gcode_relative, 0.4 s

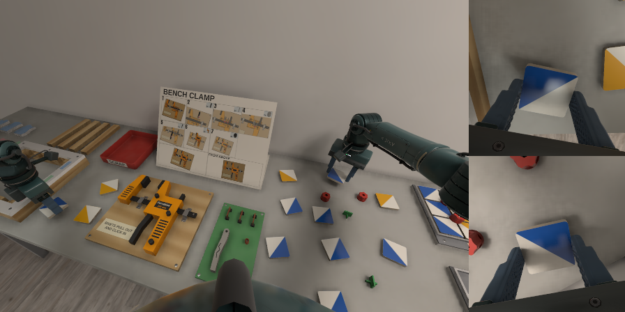R 596 -370 44, 1 1 -100, 63 78 1, 55. L 467 560 43, -1 0 -100, -52 -86 0, 55. Base. Head 0 42. Camera 114 0 570, 74 0 -68, 0 -100 0

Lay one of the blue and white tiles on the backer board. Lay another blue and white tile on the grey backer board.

T1 G91 G1 X-35.3 Y28.9 Z67.7 A-0.1 B0.0 C7.3 S45.7
T2 G91 G1 X3.6 Y-48.2 Z62.5 A0.1 B-0.3 C3.8 S45.5
